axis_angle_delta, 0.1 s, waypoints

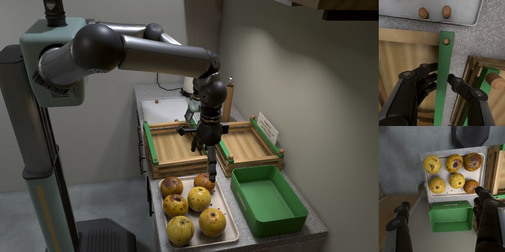R 505 -454 301, 0 0 -100, 0 100 0, 126, tips 0 -75 145, 23 74 147, 0 74 147, -23 74 147. L 606 78 100, -7 -2 -100, 100 6 -7, 16, tips 0 19 144, 23 -15 147, 0 -15 147, -23 -15 146. Base. Camera 278 -1125 863, 21 83 -53, 98 -21 5

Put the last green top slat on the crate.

right position: 0.0 0.0 0.0
left position: 0.0 0.0 0.0; rotation: 0.30 -0.66 -0.69 0.2; gripper: 0.4; thumb: 0.0 -0.3 -0.1; index: 0.0 0.1 0.0; middle: 0.0 0.1 0.0; ring: 0.0 0.1 0.0
